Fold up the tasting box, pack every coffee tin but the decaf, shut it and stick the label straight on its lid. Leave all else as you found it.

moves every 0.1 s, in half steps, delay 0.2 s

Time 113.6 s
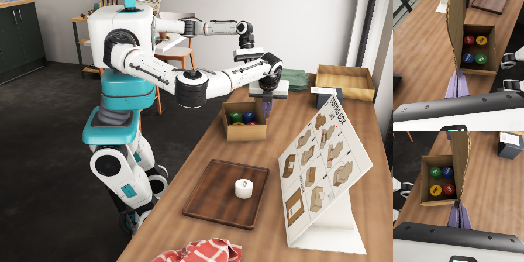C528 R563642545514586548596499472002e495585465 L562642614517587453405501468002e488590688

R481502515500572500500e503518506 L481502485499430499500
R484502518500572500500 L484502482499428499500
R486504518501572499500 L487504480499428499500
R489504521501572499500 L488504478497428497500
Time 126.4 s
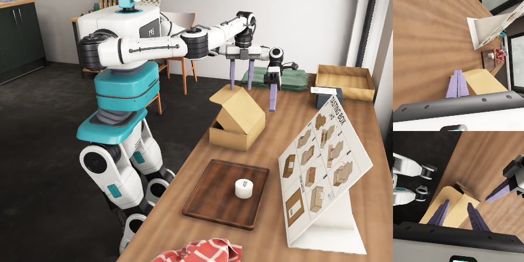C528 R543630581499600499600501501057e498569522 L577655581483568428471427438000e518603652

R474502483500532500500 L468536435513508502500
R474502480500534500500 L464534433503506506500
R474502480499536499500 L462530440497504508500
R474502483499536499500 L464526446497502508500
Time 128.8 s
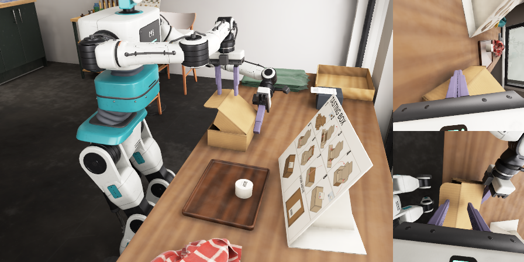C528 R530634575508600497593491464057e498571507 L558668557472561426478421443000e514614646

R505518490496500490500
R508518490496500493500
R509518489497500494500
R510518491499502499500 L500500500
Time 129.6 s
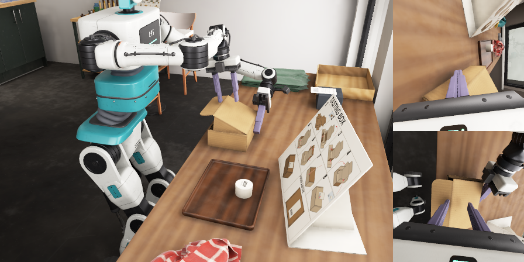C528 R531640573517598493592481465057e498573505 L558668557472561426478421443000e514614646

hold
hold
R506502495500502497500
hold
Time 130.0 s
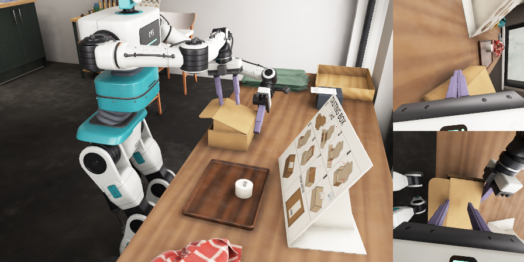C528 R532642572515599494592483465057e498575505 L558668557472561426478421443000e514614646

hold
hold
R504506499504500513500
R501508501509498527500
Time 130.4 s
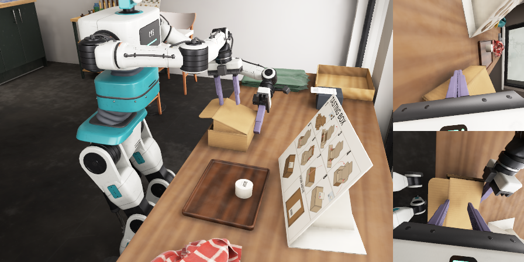C528 R532642572516599494592483465057e497575504 L558668557472561426478421443000e514614646

R501510501513498532500
R499510501514500533500
R500510500512500535500
R500512500511500533505
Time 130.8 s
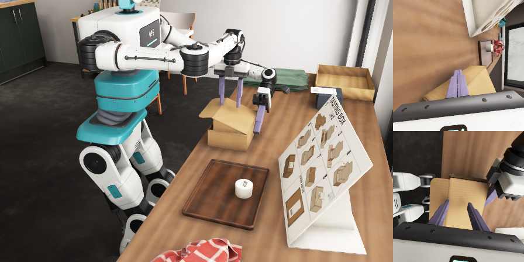C528 R532644572492600503593509465057e498579506 L558668557472561426478421443000e514614646

R499510501511500530500
R499510501510500526521
R497504503509500519500e500500524
R494498503504500510539
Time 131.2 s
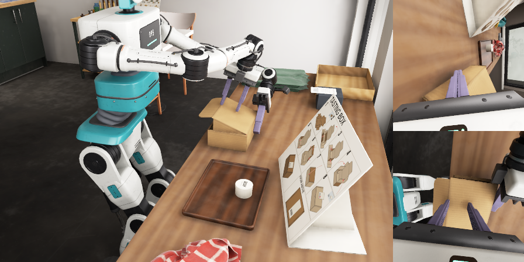C528 R532646572470595511589532467057e498583511 L558668557472562426478421443000e514614646

R493498501499502499500
R490502504496502490519
R481502506494500484500
R480502508494500481514
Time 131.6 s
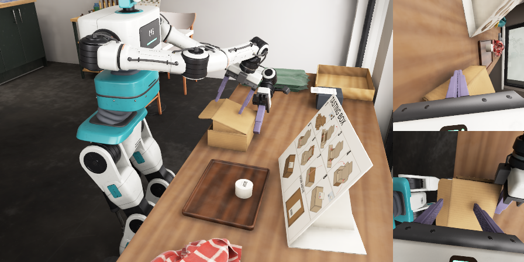C528 R530645573465593513587537468106e498583514 L558668557472561426478421443000e514614646

R480502508494500481500
R481504506494500484500
R480504508494500487500
R483504508495500486500
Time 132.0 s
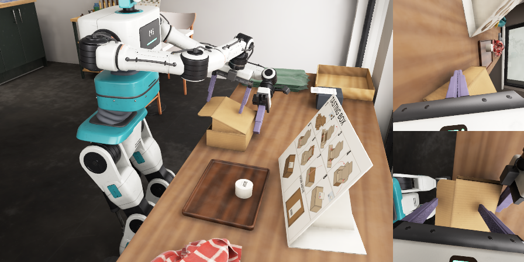C528 R525646574480598507592521466128e497581507 L558668557472561426478421443000e514614646

R490506504495500486500
R496508501496500487500
R499512501494500484500
R500514500492500483500
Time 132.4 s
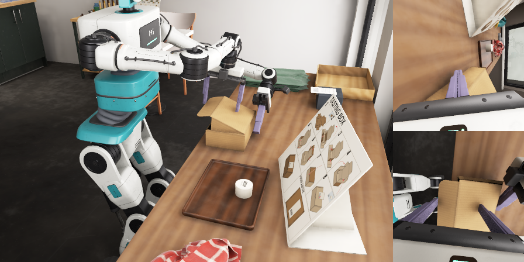C528 R523647575490599504593511465128e497581505 L558668557472561426478421443000e514614646

R500508500495500488500
R500502500499500496500
hold
hold
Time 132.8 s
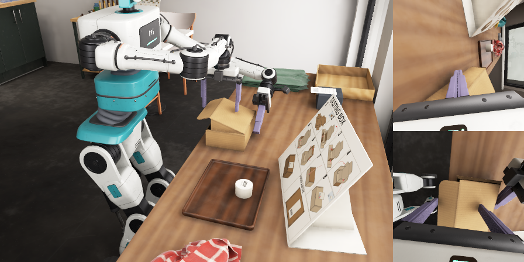C528 R523649575500600500594500465128e497580505 L558668557472561426478421443000e514614646

hold
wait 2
R500498500501498504500 L491502508500496500500
R499494499504496507488 L485502513500492500500
R503496497499496499500 L488500511
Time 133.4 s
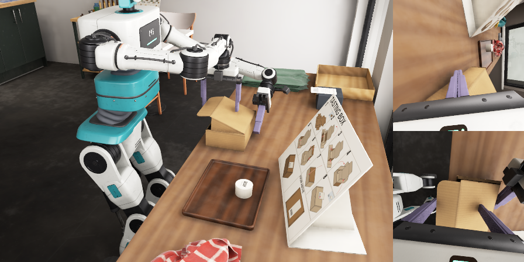C528 R523649575500600500594500465128e497580505 L558668557472561426478421443000e514614646

R510496496495498486475
R514500495494500481500
R506512497495500486480
R510508496492500483500
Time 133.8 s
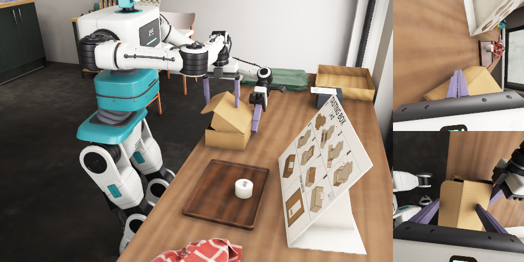C528 R525646574509600497594491467108e497577504 L555668559474562425480421442000e511615651

R506516497494498484490
R516516494495500486490
R519518494495500488490
R522520491496498493490
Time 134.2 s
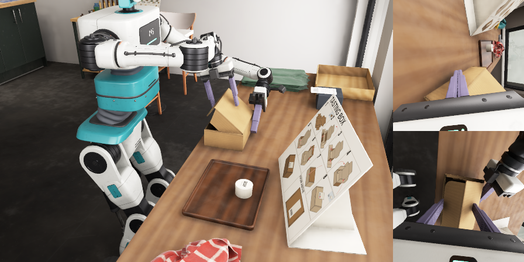C528 R529646573528596491590471469085e498575506 L555668559474561425480421442000e511615651

R517522492499498499490
R510518493501500504495
R500514497503500506500
R499510499
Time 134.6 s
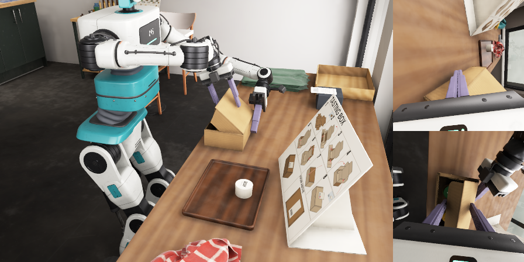C528 R533648572536592488587462470071e498575507 L555668559474561425480421442000e511615651

hold
hold
R500500500500500500500
hold
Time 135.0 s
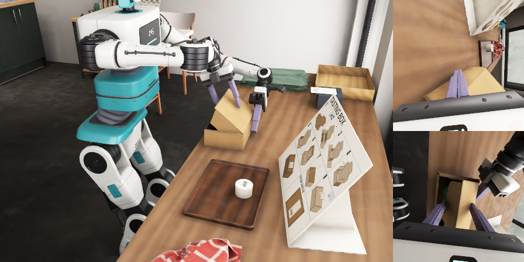C528 R533648572536593488588463470072e498575506 L555668559474561425480421442000e511615651

hold
hold
hold
R501504499500500503500
R500508497501500504500
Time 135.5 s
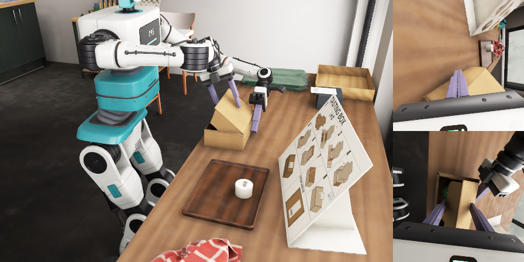C528 R533648572536593488588462470072e498575506 L555668559474561425480421442000e511615651

R500508497501500504500
hold
hold
hold
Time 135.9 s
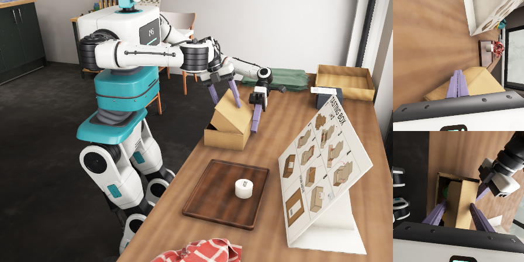C528 R533648572535593489588463470072e498575506 L555668559474561425480421442000e511615651

R502508496500502506500 L499502501
R503510497502502509500 L496502501
R500510497504500513500 L497500503
R497508500506500516500 L499500501
R494508500505500517500
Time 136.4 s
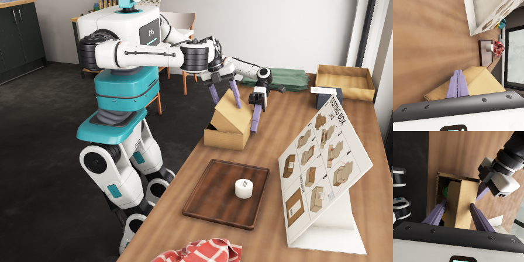C528 R533648572533594489588465469072e498576506 L555668559474561425480421442000e511616652

R493510501506500519504
R490512501506502519500
R490512501505502517508
R489514502503500516500
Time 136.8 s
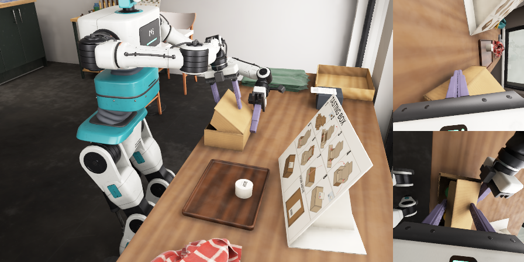C528 R533648572523597493592476468072e497577505 L555668559474561425480421442000e511616652

R487514504505500512500
R486518505504500510500
R487518504502500509500
R491514502
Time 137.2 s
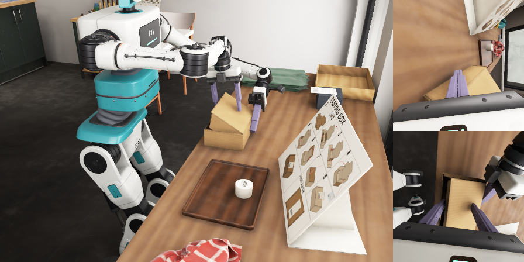C528 R531650572515599495593484467081e497579505 L555668559474561425480421442000e511616652

hold
hold
R496506501
hold
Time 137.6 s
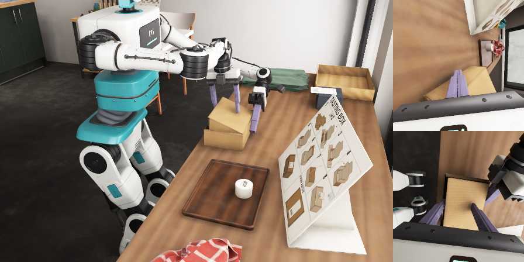C528 R530652573513599496594487467081e497580505 L555668559474561425480421442000e511616652

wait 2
R496508501501500504515
R494510503501498504529
R487514504503498506500
R481514506504500510500
R483512505504500513500
R484510506505500514500
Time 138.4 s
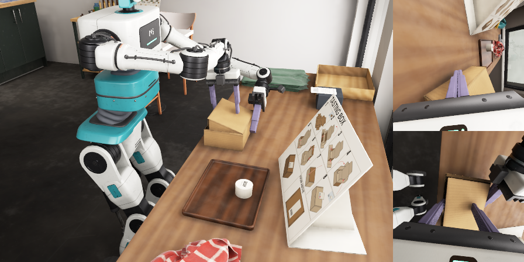C528 R528653573511599496594488468093e497581504 L555668559474561425480421442000e511616652

R484512506505500517500
R491510502506500516500
R493514501505500514500
R496516501504500513500
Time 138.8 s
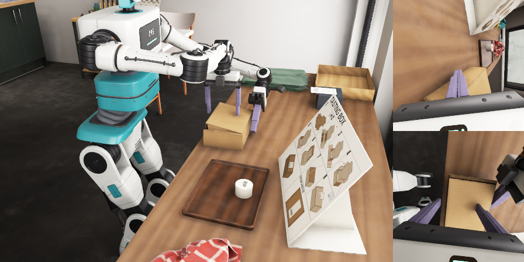C528 R526654574503600499594497467110e497583505 L555668559474561425480421442000e511616652

R497514500502500511500
R497514500
R497516500
hold
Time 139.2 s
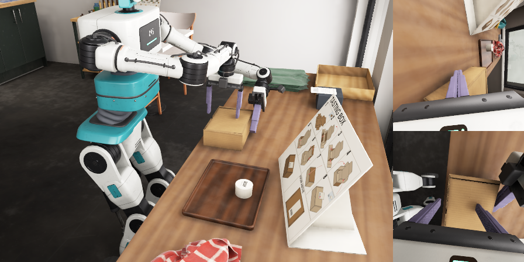C528 R525655574495600502594505468110e497585505 L555668559474562425480421442000e511616652

hold
hold
hold
hold
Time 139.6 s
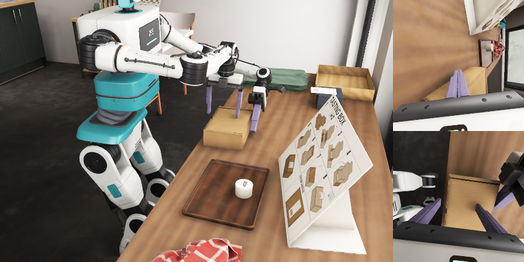C528 R525655574496600501595504468110e497585505 L555668559474561425480421442000e511616652

hold
R485492484501500501478 L513478515502508482500
R473468465500502497461e495474453 L527454532505518461500
R471452448499522496500e490468439 L538434544504524445500
R470452438497546497460 L543428553506526438507
R474462429497562500460 L556438568516528437500
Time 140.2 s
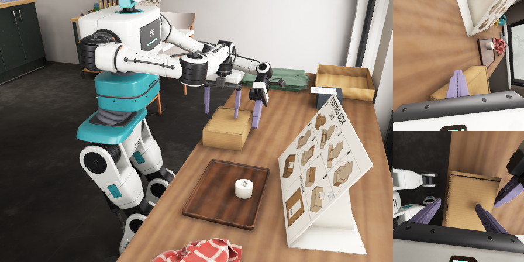C528 R522651569499600501594501465110e496580496 L558661564481568429460428443000e512611659

R475468425500568503460 L565456581524526440509
R478474425504570504500 L574472590528526445500
R485478427508570503493 L578482594531524448504
R491482430511570503500e450496421 L580486597532522446500e496466531
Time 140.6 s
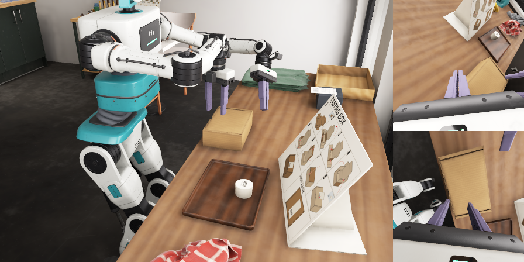C528 R517643555500600500572500431048e492578484 L569650578500579439425459448008e512603667

R495486432515570505493 L580486597532522446504e491468535
R499488433517568504500 L580484597532522446500
R502488436517564504495 L582482596532522446505
R503488443515556502500 L582480596532522446500
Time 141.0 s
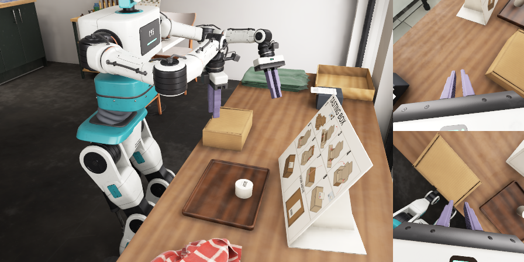C528 R515639540500600510526509404034e480578466 L587646599524587457409505459016e511596673

R501492450513548502500 L582480596532522446504
R500494462510540502500 L579480593534522448500
R503494470507530502500 L576478590532522449503
R501498483504516502500 L568480578528520453500
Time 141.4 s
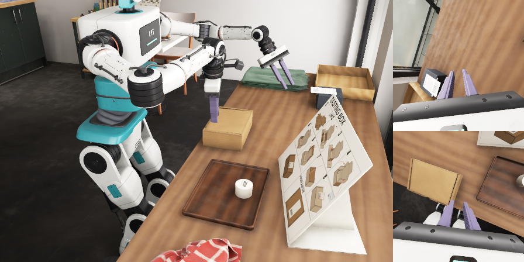C528 R515637527506598521483521404029e466580453 L605641620553580471415549481025e507593681

R499500496501504501497 L559480568523516460500
R500500500 L547484555517512468500
L535488541514508477500
L517494522509504486500
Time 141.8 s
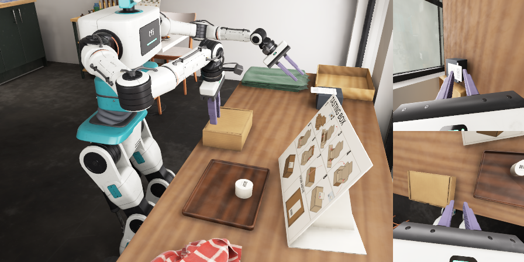C528 R515636523508597523469525408029e462580450 L620637638574563477436577507028e502594686

L505498506503502494503
L500500500
Le501492501
hold
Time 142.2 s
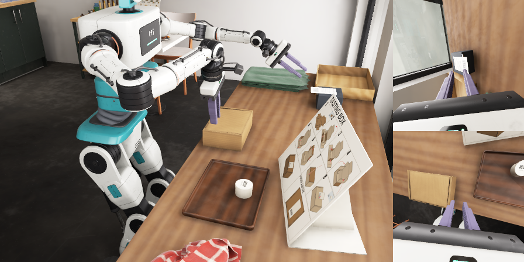C528 R515636523507597523469524408026e462580450 L625635643580556477447583516028e501594687

L500500500
hold
hold
hold
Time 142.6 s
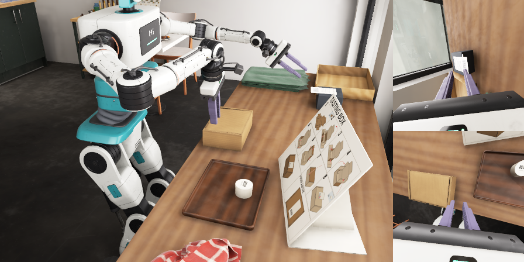C528 R515636523507597523469524408026e462580450 L625635644580556478446583515031e501593687

hold
L509524498496500487500
L517550498491498473500
L517564498490500466500
L519560497489502464500
L529554493491500473500
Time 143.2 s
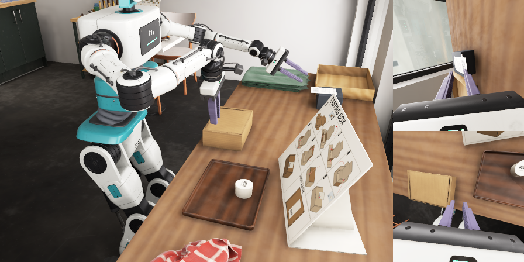C528 R515636523507597523469524408026e462580450 L627642643587544476458590512031e500598686

L540546491495498483500
L543530488
L536516489500500497500
L521504497
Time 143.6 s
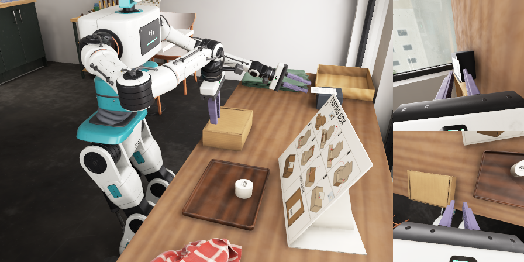C528 R515636523507597523469524408026e462580450 L634653641593527474474596507031e500613676

L507502499
hold
L500500500500498500469
hold
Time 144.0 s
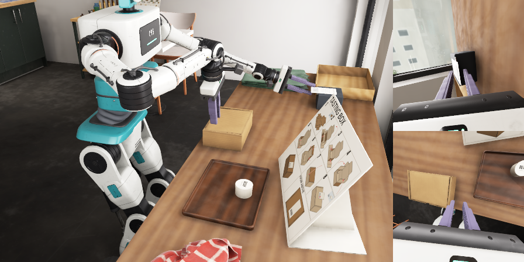C528 R515636523507597523469524408026e462580450 L638654640593526473475597507031e506611670

L500500500
hold
hold
hold
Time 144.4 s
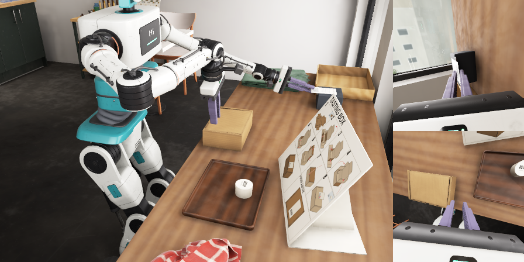C528 R515636523507597523469524408026e462580450 L638653640593524474476597506000e505612670

L499510501
L497504500
L494494503
L489476502
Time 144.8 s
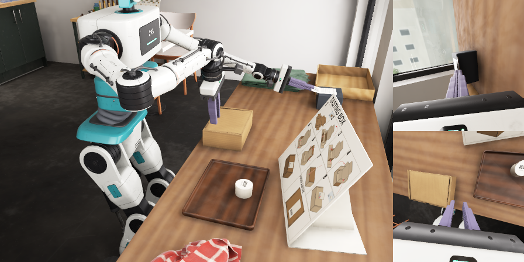C528 R515636523507597523469524408026e462580450 L638653640593525474476597506000e505612670

L487456504
L487446504
L487440504
L489440502499502499500
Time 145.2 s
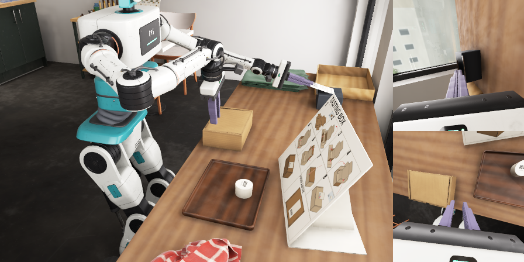C528 R515636523507597523469524408026e462580450 L636646641593526474475597507000e503611674

L490446504
L491456502500500497500
L493466501
L497482500
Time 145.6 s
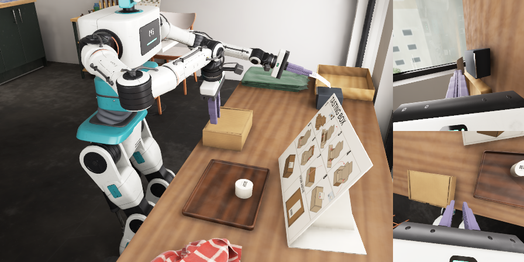C528 R515636523507597523469524408026e462580450 L633633642593525474476597506000e499606682

hold
L500500500
hold
hold
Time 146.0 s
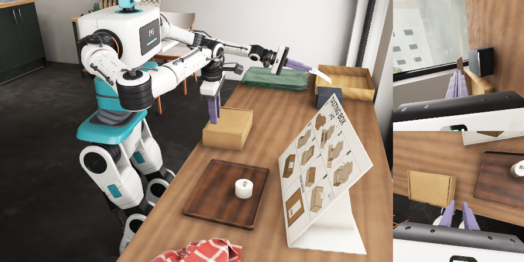C528 R515636523507597523469524408026e462580450 L633631642593524474477597507000e499605683

hold
hold
B496500500
B483500500
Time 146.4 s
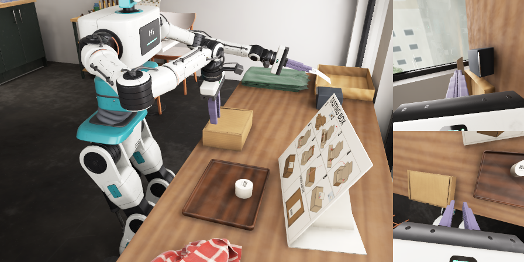C528 R515636523507597523469524408026e462580450 L633631642593524474477597506000e499605683

B467500499
B456500499
B453500499
B459500499
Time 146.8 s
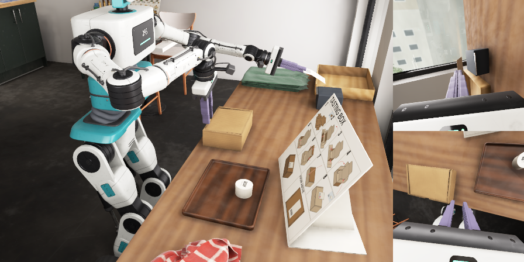C528 R503636526507597523469524408026e450580453 L621631644593524474477597507000e487605686

B473500499
hold
hold
hold
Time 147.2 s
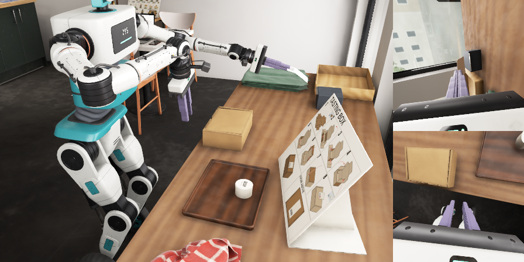C528 R490636528508597523469524408026e437580456 L608630647593524474477597506000e475605688

hold
hold
hold
L495502494
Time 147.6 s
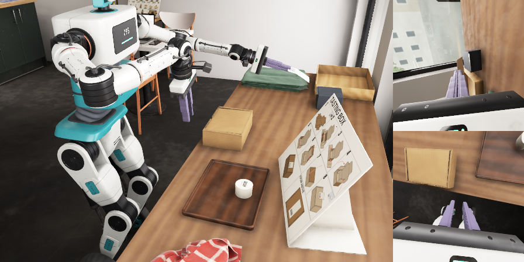C528 R491636528508597523469524408026e438580456 L609631646593524474477597507000e476605688

L470502467
L442504436500502500500
L427504420
L421504413
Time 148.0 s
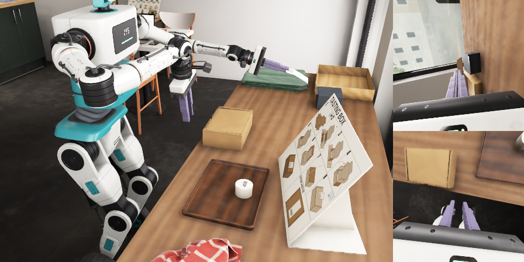C528 R491636528507597523469524408026e438580456 L603631639593524473477597507000e471611688

L418504412
L418504412499502499500
L418504410
L417504408
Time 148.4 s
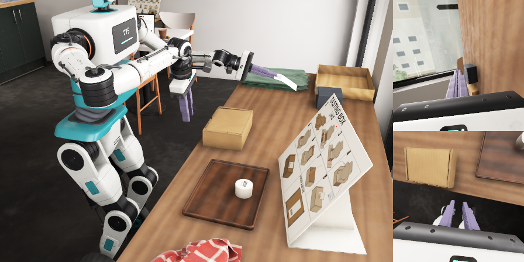C528 R491636528507597523469524408026e438580456 L587632622593524473477597507000e465621686

L417506408
L417506408500502500500
L418504410
R504500502 L418506410499502499500
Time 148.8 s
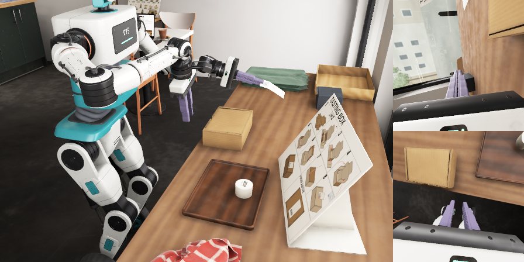C528 R491636528507597523469524408026e438580456 L568633602593524472477597507000e458632677

R528502510499500501500 L417506408
R556506520496500501500 L417504408501502499500
R578508529493500501500 L419504411
R590508534493500501500 L419508417500502500500
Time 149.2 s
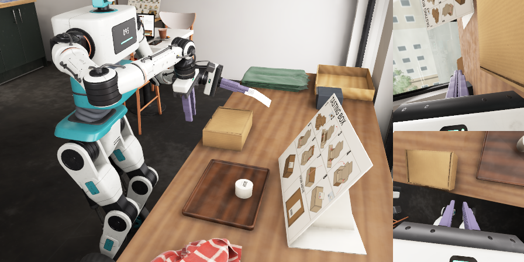C528 R495636529507597522469523408026e440580457 L549634582593523471478597507000e450642664

R595508536493498501500 L421514437499502499500
R595508536493498501500 L427520461
R583508532494500500500 L441524486499502499500
R572506526496500498500 L457526504
